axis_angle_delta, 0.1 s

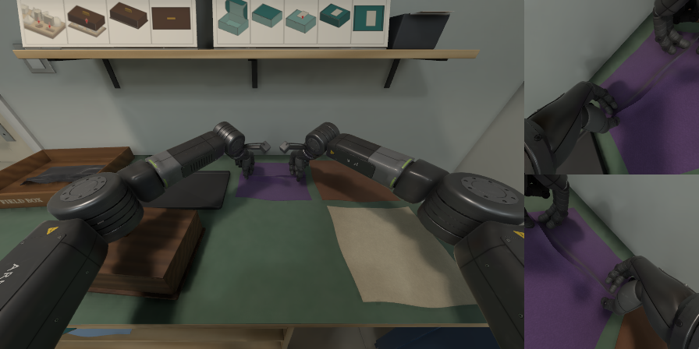R 726 -131 15, 0 0 -100, 98 20 0, 20, tips 15 21 125, 24 63 125, 6 49 125, -10 40 66, -21 39 59. L 727 57 16, 0 0 -100, -98 21 0, 13, tips 14 -34 125, 23 -65 125, 7 -60 126, -10 -40 66, -21 -39 60. Base. Head 0 26. Camera 174 0 412, 81 0 -58, 0 -100 0

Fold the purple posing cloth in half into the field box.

right position: 0.0 0.0 -0.4; rotation: -0.05 0.97 -0.23 0.2; gripper: 0.0; thumb: 0.2 2.3 -0.6; index: -0.1 -1.0 -0.3; middle: -0.1 -0.7 -0.5; ring: 0.0 0.0 -0.3; little: 0.0 0.0 -0.3
left position: 0.1 0.1 -0.5; rotation: 0.68 -0.41 0.61 0.1; gripper: 0.0; thumb: 0.1 -0.8 -0.1; index: 0.0 0.0 0.0; middle: 0.0 0.0 0.0; ring: 0.0 0.0 0.0; little: 0.0 0.0 -0.1
base: 0.0 0.0 0.0
